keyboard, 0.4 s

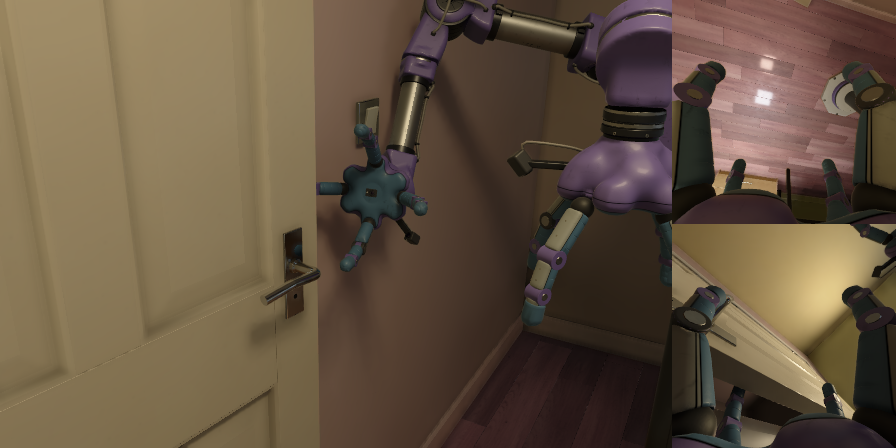R 29 285 943, -32 -18 -93, 10 -98 15, 195, tips 0 -109 179, 109 0 179, 0 110 179, -110 0 178. L 310 302 631, 0 100 0, -44 0 90, 195, tips 0 110 179, 110 0 179, 0 -110 179, -110 0 179. Camera 1404, 0 33 94, 100 0 0

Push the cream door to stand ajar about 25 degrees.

R> d46 f1 s28 i1 q4 ring 2 0 1
